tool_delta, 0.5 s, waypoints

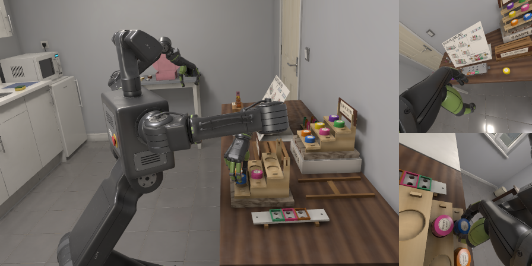R 110 586 1083, 0 100 0, -56 0 -83, 35, tips 15 19 124, 24 69 126, 6 69 125, -11 43 56, -22 42 51. L -73 339 1614, 1 100 -1, -90 0 -43, 56, tips 15 -12 124, 23 -82 126, 6 -82 125, -10 -40 66, -22 -39 60. Base. Camera 671, -3 35 94, 100 7 0

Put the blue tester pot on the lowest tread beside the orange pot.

R502500507500497500485t500515497i499493499m500491497r500500500l500500500 L500500500t500500500i500500500m500500500r500500500l500500500 B500500500
